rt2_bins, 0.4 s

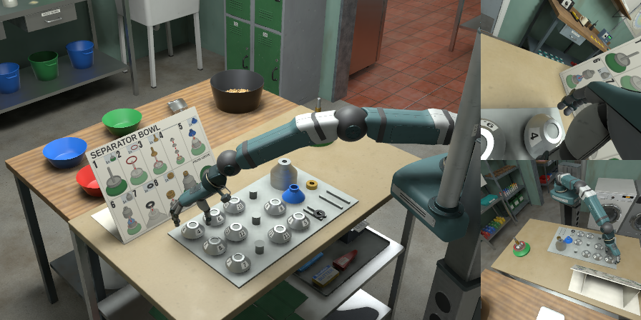R 381 717 57, 1 1 -100, 42 91 1, 77, tips 15 1 125, 24 93 125, 7 93 125. Base. Camera -883 1121 1158, 76 -34 -55, -41 -91 0

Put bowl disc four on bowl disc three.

0 128 128 107 128 128 128 49 128 128 128 128 128 128 128 128 128 128 128 128
